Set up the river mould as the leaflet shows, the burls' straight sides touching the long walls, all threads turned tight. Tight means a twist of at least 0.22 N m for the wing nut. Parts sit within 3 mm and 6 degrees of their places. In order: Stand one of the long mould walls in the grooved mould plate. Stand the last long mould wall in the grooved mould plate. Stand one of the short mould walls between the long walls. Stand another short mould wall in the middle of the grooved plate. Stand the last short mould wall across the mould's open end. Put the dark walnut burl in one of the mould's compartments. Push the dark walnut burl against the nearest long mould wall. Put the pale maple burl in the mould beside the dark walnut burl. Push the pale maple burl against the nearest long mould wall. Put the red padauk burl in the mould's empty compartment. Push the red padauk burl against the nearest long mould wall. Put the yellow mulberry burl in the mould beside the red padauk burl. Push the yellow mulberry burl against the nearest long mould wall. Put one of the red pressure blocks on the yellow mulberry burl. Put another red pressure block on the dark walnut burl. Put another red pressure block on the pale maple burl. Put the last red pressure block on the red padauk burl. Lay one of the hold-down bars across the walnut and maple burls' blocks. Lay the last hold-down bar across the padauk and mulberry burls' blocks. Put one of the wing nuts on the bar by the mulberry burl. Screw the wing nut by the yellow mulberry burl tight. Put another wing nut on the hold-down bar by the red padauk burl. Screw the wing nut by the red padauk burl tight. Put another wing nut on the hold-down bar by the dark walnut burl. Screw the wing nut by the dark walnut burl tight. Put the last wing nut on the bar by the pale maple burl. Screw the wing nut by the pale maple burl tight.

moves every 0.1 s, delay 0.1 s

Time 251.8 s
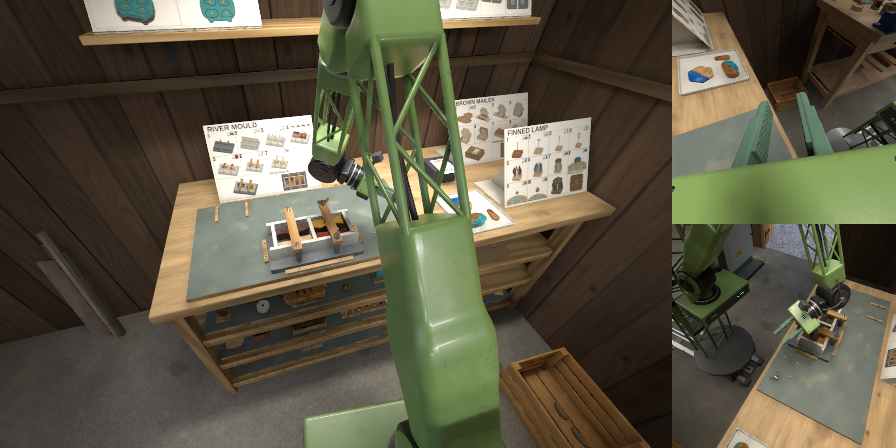C543 R551621407586545476492464407032e512497363

R509510502495513537500
R509513505501511537500
R508523508507508535500
R508533510512507532500
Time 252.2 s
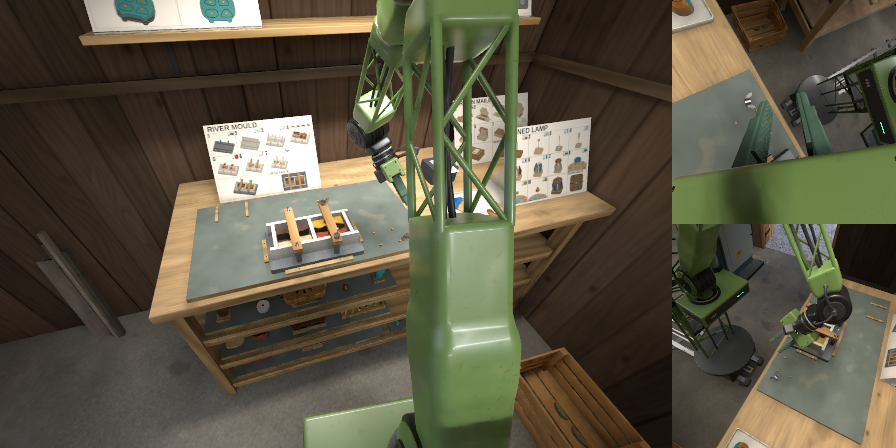C543 R554627409546580461499456410032e531491358

R509540511517505528500
R511543513521504524500
R511543512522504518500
R510542512521504512500
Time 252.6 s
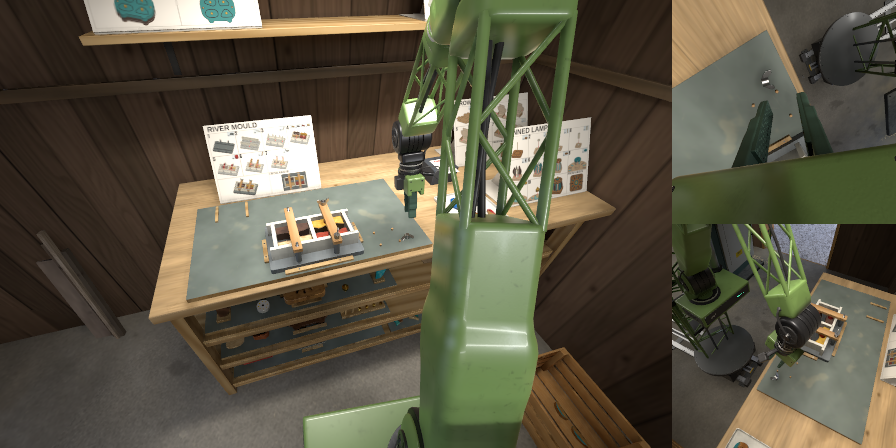C542 R558644415509598482505481402032e547489356

R507539507515503506500
R504534502508501503500
R501525500503500501500
R500514499
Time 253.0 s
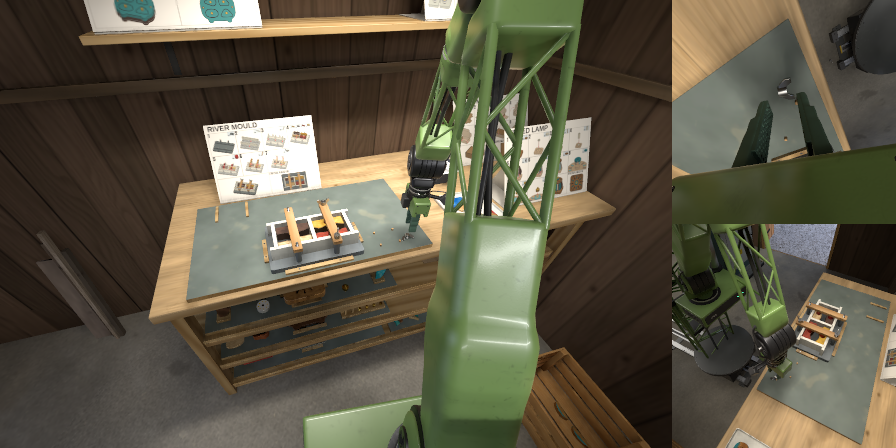C543 R561659417500600500503500400032e554493362

R499505499
hold
hold
hold
R500505499
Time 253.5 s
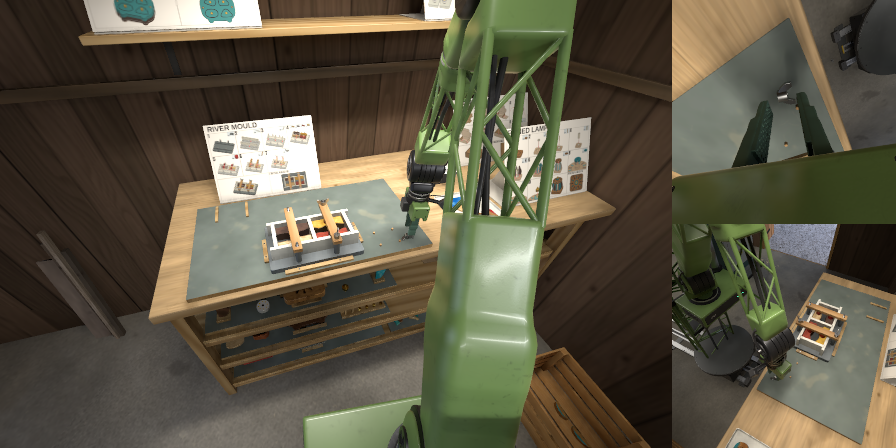C543 R561661417500600500503500400032e555495365

R499510499
R499517500500501500500
R499521501
R499519500
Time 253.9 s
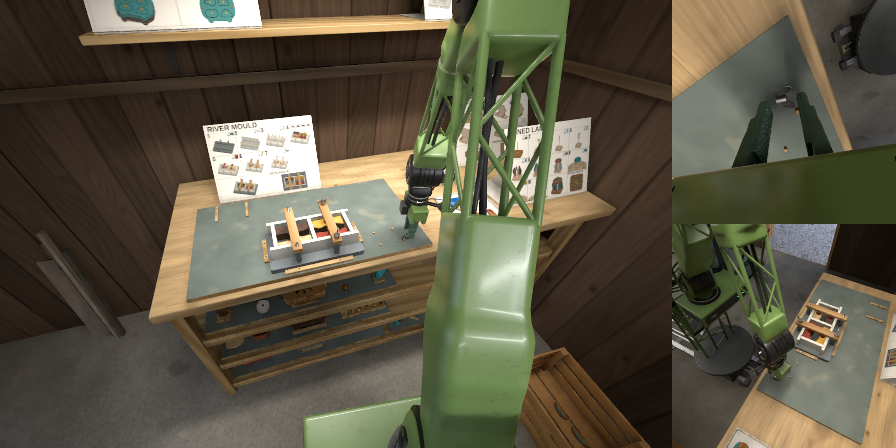C543 R561665417500600500502500400032e555498368

R500513500
R500505499
R500502500500500500484
hold
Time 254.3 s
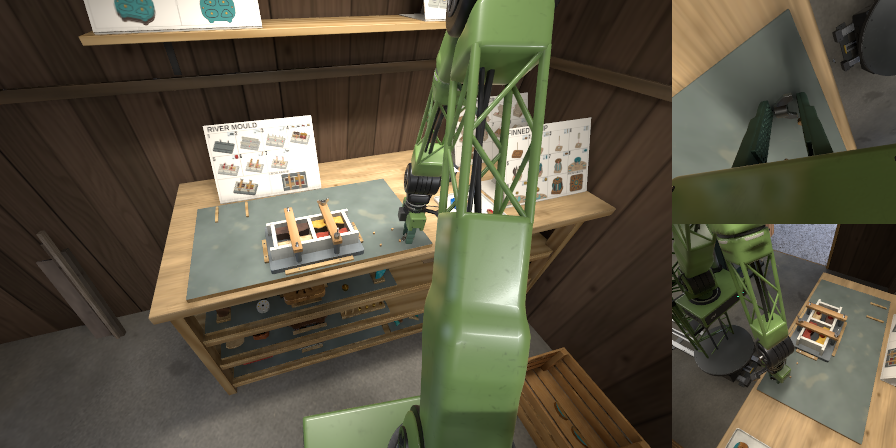C543 R561671417500600500502500400032e555501373

hold
hold
R500498500
R498487502500498500500
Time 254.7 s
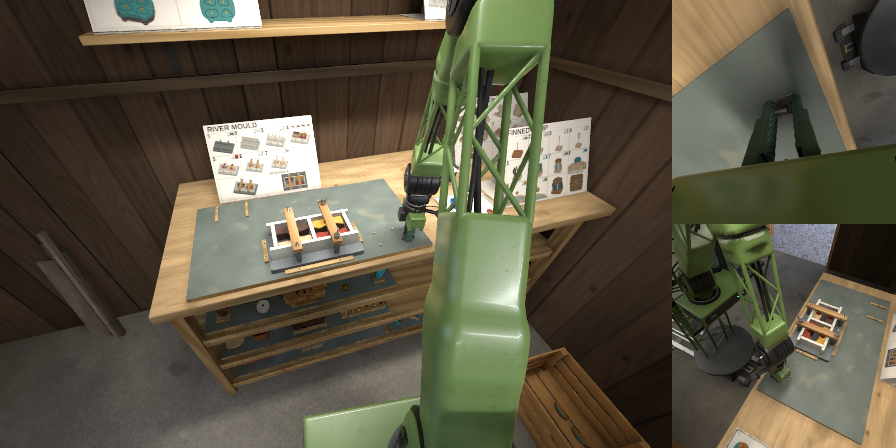C543 R561671417500600500502500400019e555501373

R494477507500494500500
R484481520500483500500
R474493534500473500500
R466500543500466500500
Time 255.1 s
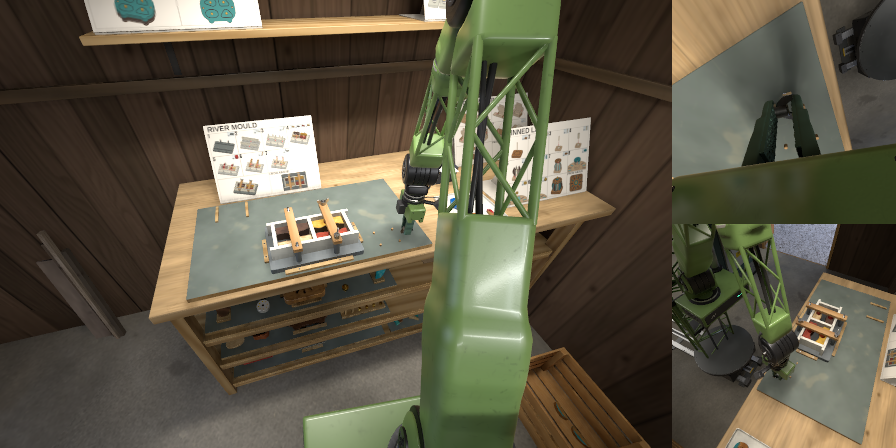C542 R557664422500600500514500401019e552498370

R465500544500464500500
R472502536500470500500
R481507524500480500500
R491514511501490501500
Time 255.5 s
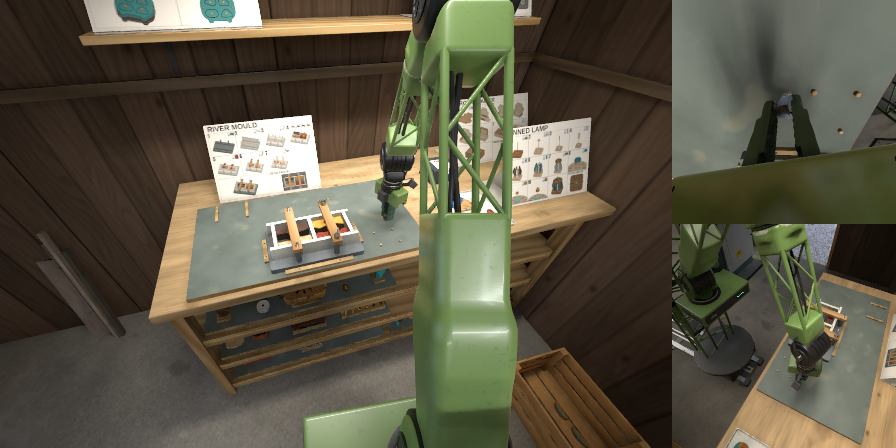C543 R544665438500600499559499419019e544504376

R497520504
R501515500500500500500
hold
R500500500
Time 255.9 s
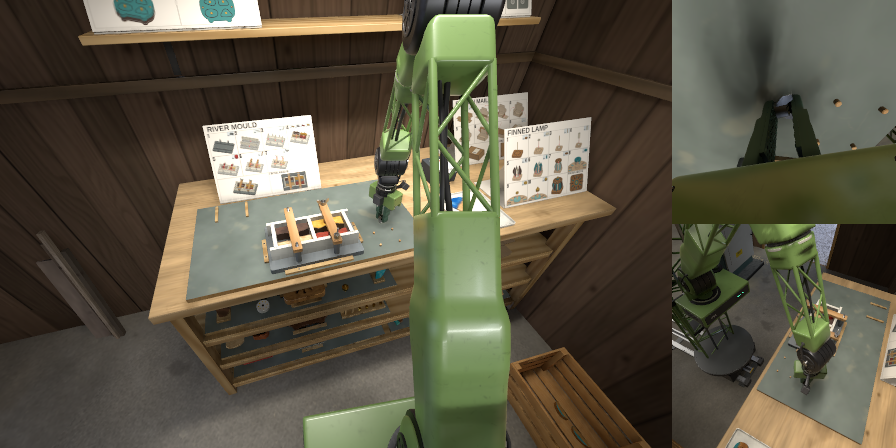C543 R542671441500600500566500425019e542509382

hold
R500500500500500500510
hold
hold
